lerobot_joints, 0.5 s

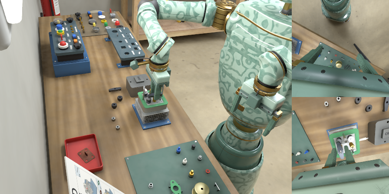R joints 99 43 -92 109 -124 108 49, 458 -181 130, 0 -1 -100, -29 -96 1, 25. L joints 131 39 -110 132 136 -89 112, 340 138 198, 0 -1 -100, 0 100 -1, 110. Torso joints 320. Base. Camera 958 368 740, -49 -59 -65, -80 59 6
{"right_j1.pos": 99.4, "right_j2.pos": 42.7, "right_j3.pos": -92.2, "right_j4.pos": 109.4, "right_j5.pos": -123.9, "right_j6.pos": 108.2, "right_j7.pos": 49.0, "right_grip.pos": 23, "left_j1.pos": 130.8, "left_j2.pos": 39.1, "left_j3.pos": -110.4, "left_j4.pos": 132.2, "left_j5.pos": 136.2, "left_j6.pos": -88.5, "left_j7.pos": 111.9, "left_grip.pos": 100, "t1.pos": 319.9, "forward.pos": 0.0, "left.pos": 0.0, "turn_left.pos": 0.0}

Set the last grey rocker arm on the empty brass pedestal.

{"right_j1.pos": 105.8, "right_j2.pos": 43.6, "right_j3.pos": -91.0, "right_j4.pos": 108.7, "right_j5.pos": -120.5, "right_j6.pos": 113.7, "right_j7.pos": 44.6, "right_grip.pos": 23, "left_j1.pos": 130.8, "left_j2.pos": 39.0, "left_j3.pos": -110.4, "left_j4.pos": 132.2, "left_j5.pos": 136.2, "left_j6.pos": -88.5, "left_j7.pos": 111.9, "left_grip.pos": 100, "t1.pos": 320.0, "forward.pos": 0.0, "left.pos": 0.0, "turn_left.pos": 0.0}
